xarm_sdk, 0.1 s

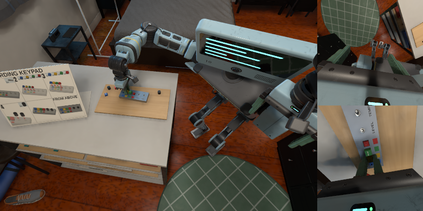R 554 -358 47, 1 0 -100, 74 67 1, 17. L 353 248 373, 0 0 -100, 0 -100 0, 110. Base. Camera 693 236 766, -27 -47 -84, -83 56 -4
right.set_servo_cartesian([553.5, -357.7, 47.3, 179.4, 0.5, 131.8])
right.set_gripper_position(134)
left.set_servo_cartesian([353.1, 248.5, 373.3, 180.0, -0.1, 0.0])
left.set_gripper_position(850)
base.move(0.0, 0.0, 0.0)

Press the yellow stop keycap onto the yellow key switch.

right.set_servo_cartesian([553.7, -357.8, 34.8, 179.8, 0.1, 131.9])
right.set_gripper_position(2)
left.set_servo_cartesian([354.6, 248.0, 372.8, 180.0, 0.0, 0.0])
base.move(0.1, 0.1, 0.0)
